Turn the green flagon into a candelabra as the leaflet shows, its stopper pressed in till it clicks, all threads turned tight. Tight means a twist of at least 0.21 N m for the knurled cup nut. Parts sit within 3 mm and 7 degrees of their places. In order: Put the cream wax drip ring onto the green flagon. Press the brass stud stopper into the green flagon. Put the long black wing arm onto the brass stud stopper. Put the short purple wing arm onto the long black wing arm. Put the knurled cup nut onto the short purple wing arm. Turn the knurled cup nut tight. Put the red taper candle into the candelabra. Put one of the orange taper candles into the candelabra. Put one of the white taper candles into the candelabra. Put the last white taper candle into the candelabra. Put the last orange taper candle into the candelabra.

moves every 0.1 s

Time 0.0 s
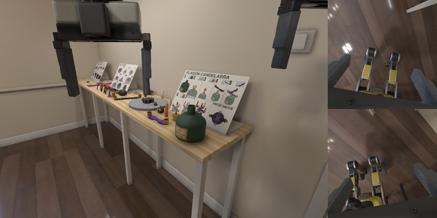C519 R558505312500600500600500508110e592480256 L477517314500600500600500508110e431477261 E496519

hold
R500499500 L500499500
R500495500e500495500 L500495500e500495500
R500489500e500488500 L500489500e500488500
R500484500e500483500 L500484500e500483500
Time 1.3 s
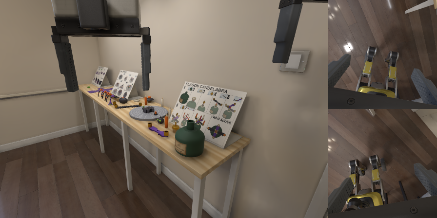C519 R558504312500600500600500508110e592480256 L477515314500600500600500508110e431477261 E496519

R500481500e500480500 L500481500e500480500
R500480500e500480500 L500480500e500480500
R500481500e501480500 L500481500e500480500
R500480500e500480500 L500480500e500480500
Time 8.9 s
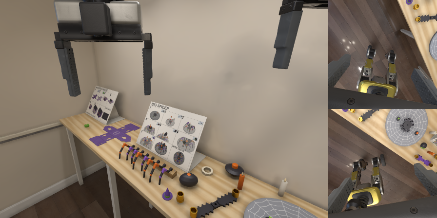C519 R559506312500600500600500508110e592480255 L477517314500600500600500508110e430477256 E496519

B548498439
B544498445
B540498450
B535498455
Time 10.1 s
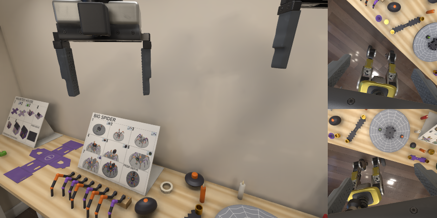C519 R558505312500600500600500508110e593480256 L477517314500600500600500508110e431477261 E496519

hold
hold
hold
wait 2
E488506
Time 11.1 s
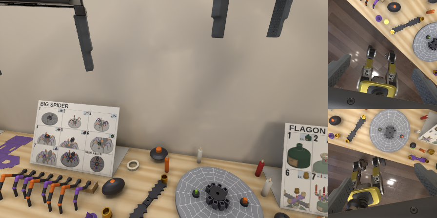C528 R529502326500600500592500538110e579476283 L451513303500600500592500539110e423474238 E478528

E381559
E398550
E430535
hold
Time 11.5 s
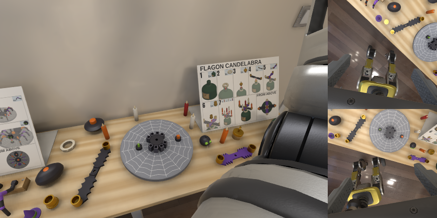C540 R486497331500600500569500573110e549472312 L424508278500600500569500573110e425469208 E454540

hold
hold
hold
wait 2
R498500500
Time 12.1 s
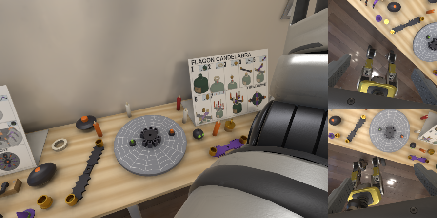C541 R483497330500600500567500575110e547471313 L422508276500600500566500575110e426469206 E452541

R490500501e491501504
R480504503501500501495e484504509
R472520504502499502500e485512518
R468536505504498504493e489519524
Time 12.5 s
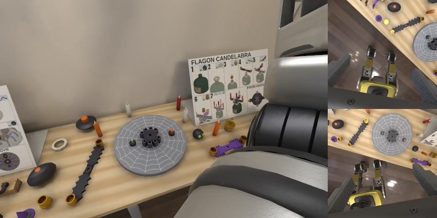C541 R475500331499600501566500575105e541474318 L422508276500600500566500575110e426469206 E452541

R468543506504498505500
R468543505504498506494
R467543504505498506500
R467544505505498506494
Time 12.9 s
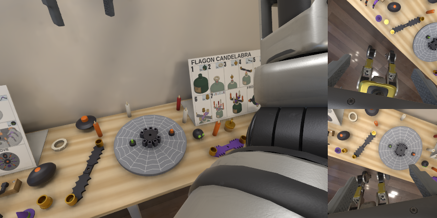C541 R461519334491599508564500577093e536480325 L422508276500600500566500575110e426469206 E452541

R467544505504498506500
R467544505504498506493
R467543505504497505500
R467543505504497505496
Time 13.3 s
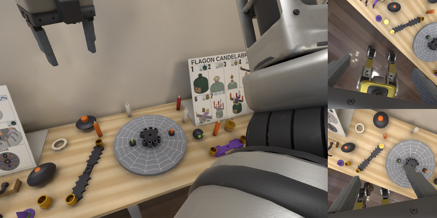C541 R447538336483598513561500579080e528485329 L422508276500600500566500575110e426469206 E452541

R467544505504498506500
R467544506505498506500
R467544506505498506500
R467543505504498506500e474522506
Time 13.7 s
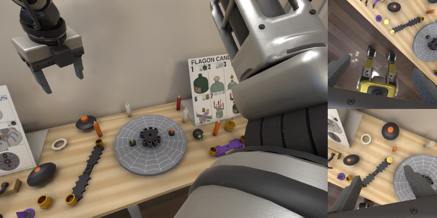C541 R432558338475595519559500581076e517492332 L422508276500600500566500575110e426469206 E452541

R467543505504498506500e473523505
R467543506504498506500e471522501
R467543506504498506500e472527501
R467544505504498506500e474534502
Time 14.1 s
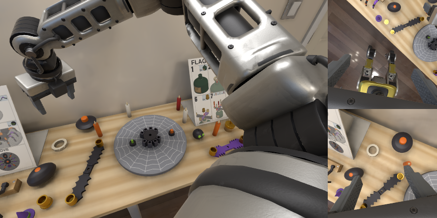C541 R418577340466591523556500583076e504503333 L422508276500600500566500575110e426469206 E452541

R467544505505498506500
R468543506505498506500
R469543505504498507500e475536494
R471545505504498507500e479542494
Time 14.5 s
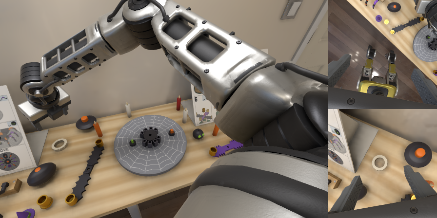C541 R404596341458587527554500584076e493519331 L423508276500600500566500575110e426469206 E452541

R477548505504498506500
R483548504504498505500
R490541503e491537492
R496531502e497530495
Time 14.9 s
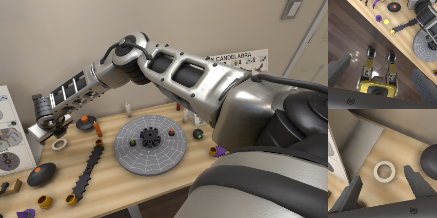C541 R396616342451582529551500586076e486536327 L422508276500600500566500575110e426469206 E452541

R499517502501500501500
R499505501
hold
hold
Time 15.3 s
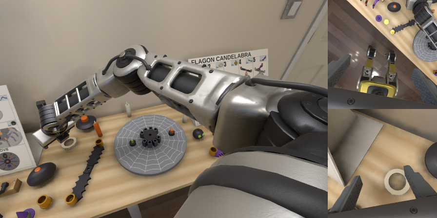C541 R396621343451582529551500586076e486540327 L422508276500600500566500575110e426469206 E452541

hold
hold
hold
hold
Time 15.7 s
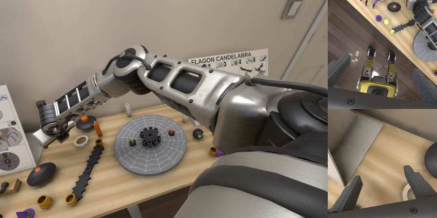C541 R396621343451582530551500586076e486540327 L422508276500600500566500575110e426469206 E452541

hold
R500497500
R501483500
R505468501499503499500
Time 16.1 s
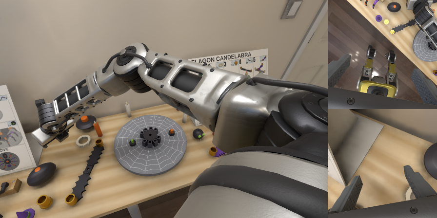C541 R396618343450582530551500586076e486538327 L422508276500600500566500575110e426469206 E452541

R518467504497514497500
R532475506495526494500
R543489508493533493500
R546504509492534493500
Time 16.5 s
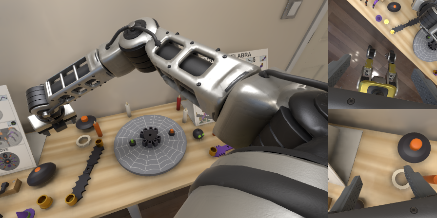C541 R408607345468587537577501564076e491528331 L422508276500600500566500575110e426469206 E452541

R531527506493528495500
R513544501495521497500
R503545499497511498500
R501534500
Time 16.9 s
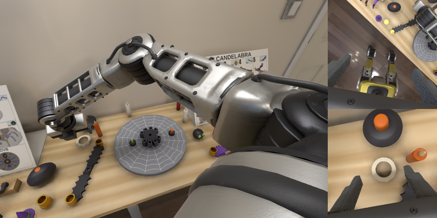C541 R417622347485591538593500537076e488537329 L422508276500600500566500575110e426469206 E452541

R501518500
R500506500500500500500
hold
hold
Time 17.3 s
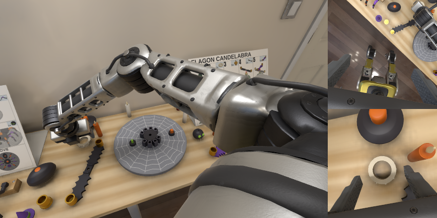C541 R417627347485591538593500537076e487540328 L422508276500600500566500575110e426469206 E452541

R499507502500500500497
R498515505
R497517506500500500494
R497513507
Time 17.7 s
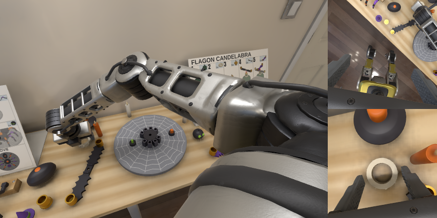C541 R416631348485591538593500537066e486544326 L422508276500600500566500575110e426469206 E452541

R499507504
hold
hold
R500500500500500500482
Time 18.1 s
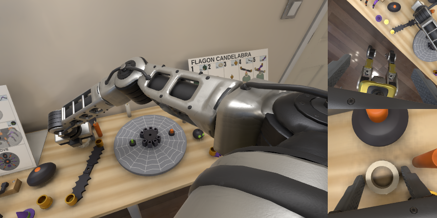C541 R416633349485591538593500537066e486546325 L422508276500600500566500575110e426469206 E452541

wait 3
R500500500500500500494
hold
hold
R500482500
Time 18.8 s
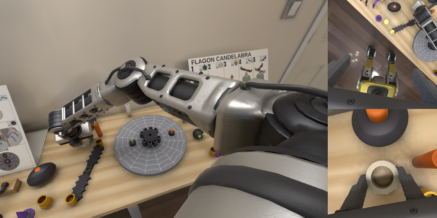C541 R416633349485592538593500537053e486546325 L422508276500600500566500575110e426469206 E452541

R500464500
R500452501
R503450500500501500500e509465511
R513452501500505500500e513463511
